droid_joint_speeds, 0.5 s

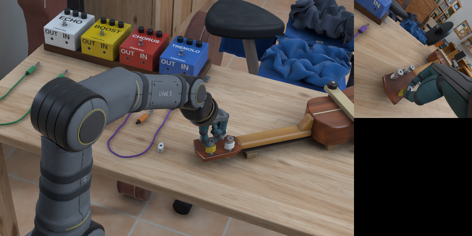R joints -9 -1 -8 120 -16 27 24, 483 5 78, -1 0 -100, 99 -17 -1, 2, tips 13 30 104, 14 51 106, 5 37 54. Torso joints 403. Base. Camera -300 -484 878, 62 47 -63, 63 -77 5

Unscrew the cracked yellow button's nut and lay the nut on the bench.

[0.29, 0.31, -0.13, -0.36, 1.55, 0.80, -2.79, 0.99, 0.000, -0.003, 0.000, 0.000, 0.000, 0.000, 0.000, 0.002, -0.002, 0.000, 0.000, 0.000, 0.000]
